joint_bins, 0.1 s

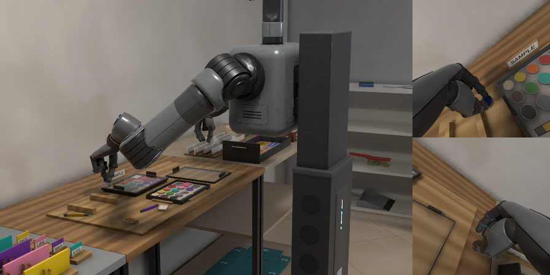R joints -9 57 -5 121 34 -63 35, 511 -386 131, 1 -1 -100, 100 -9 1, 16, tips 17 30 124, 25 63 124, 6 63 124, -13 40 67. L joints 37 38 -56 98 17 -69 67, 616 100 79, 1 0 -100, -100 -4 -1, 0, tips 15 -36 124, 24 -57 126, 6 -44 64, -13 -42 57. Torso joints 670. Base. Camera -609 1496 611, 50 -84 -21, -86 -51 -1

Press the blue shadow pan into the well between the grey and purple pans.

128 128 128 128 128 128 128 43 128 128 128 128 128 128 128 128 128 128 128 128 124 127 124 138 121 120 135 0 128 128 128 128 128 128 128 128 128 128 128 128 128 128 128 128
